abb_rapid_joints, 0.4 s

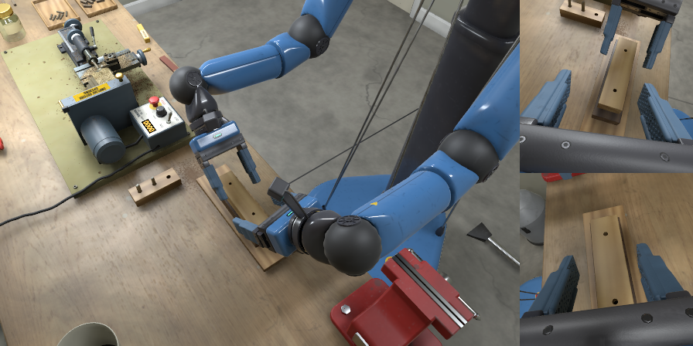R joints -2 27 73 53 -93 100, 603 -17 88, 2 80 -60, 100 -3 0, 66. L joints 6 29 79 -124 98 -74, 622 85 141, 11 -81 -57, -99 -14 0, 76. Torso joints 725. Camera 843 407 754, -35 -51 -79, -82 57 0
T_ROB_R: MoveAbsJ [-2.2,27.1,73.0,53.3,-92.8,100.5], vmax, fine, tool0;
T_ROB_R: g_MoveTo 66.0;
T_ROB_L: MoveAbsJ [5.6,28.6,79.1,-124.2,98.3,-74.0], vmax, fine, tool0;
T_ROB_L: g_MoveTo 76.2;
Set_torso [725.0];

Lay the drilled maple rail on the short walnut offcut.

T_ROB_R: MoveAbsJ [4.3,23.7,87.7,56.0,-104.6,106.2], vmax, fine, tool0;
T_ROB_R: g_MoveTo 94.0;
T_ROB_L: MoveAbsJ [5.6,28.6,79.0,-124.2,98.3,-74.0], vmax, fine, tool0;
